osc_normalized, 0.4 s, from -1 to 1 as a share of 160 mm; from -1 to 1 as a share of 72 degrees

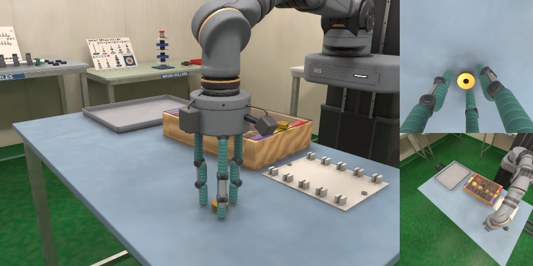R 696 147 19, -1 1 -100, 58 82 0, 48. Base. Camera 1073 562 336, -59 -74 -32, -78 63 0

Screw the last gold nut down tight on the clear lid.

[-0.002, 0.003, -0.016, 0.000, 0.000, 0.000, 0.88, 0.000, 0.000, 0.000]
